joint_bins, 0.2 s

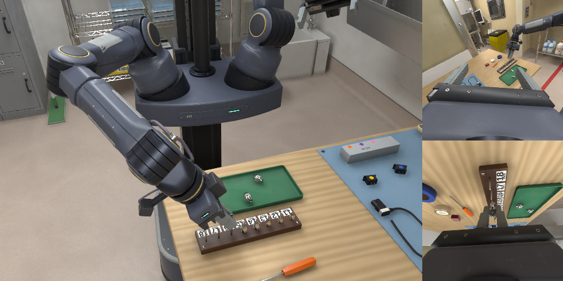R joints 19 72 55 54 140 -72 106, 629 -64 67, -5 55 -83, -100 -9 0, 15. L joints 22 -40 -21 141 60 57 49, 299 249 332, 85 -48 -20, -52 -78 -34, 110. Torso joints 530. Camera 1107 -177 625, -79 14 -60, 19 98 -2

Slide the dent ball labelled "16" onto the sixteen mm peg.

128 129 128 128 128 129 127 24 128 128 128 128 128 128 128 255 128
